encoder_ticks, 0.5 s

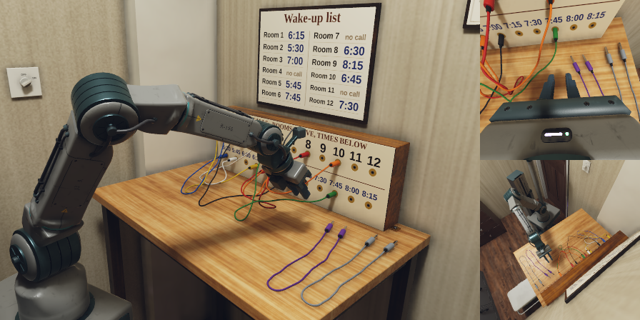R joints 97 31 67 101 -27 28 -5, 515 -399 110, 62 -22 -76, -32 -95 1, 22. Torso joints 305. Camera -378 -719 497, 83 47 -31, 49 -87 2
3150,2398,2808,3198,1735,2366,1995,22,305

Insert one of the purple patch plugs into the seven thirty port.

3120,2613,2843,3023,1701,2503,1750,22,305
